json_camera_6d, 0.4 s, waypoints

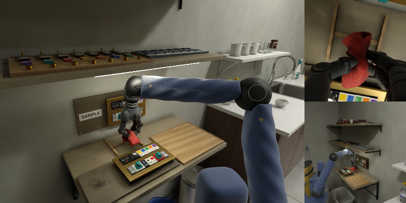R -125 172 952, -14 86 49, 70 -26 67, 13, tips 0 -6 174, 15 28 179, -15 31 176. Base. Camera 602, 2 -93 -38
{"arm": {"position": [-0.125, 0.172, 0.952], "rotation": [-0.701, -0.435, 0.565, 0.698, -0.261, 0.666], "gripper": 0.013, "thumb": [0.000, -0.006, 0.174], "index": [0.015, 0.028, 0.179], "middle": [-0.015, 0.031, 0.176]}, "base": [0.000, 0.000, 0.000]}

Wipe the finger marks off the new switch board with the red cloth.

{"arm": {"position": [-0.218, 0.198, 0.882], "rotation": [-0.828, -0.379, 0.414, 0.533, -0.301, 0.790], "gripper": 0.000, "thumb": [0.000, 0.024, 0.155], "index": [0.015, -0.007, 0.165], "middle": [-0.015, 0.013, 0.170]}, "base": [0.000, 0.001, 0.000]}
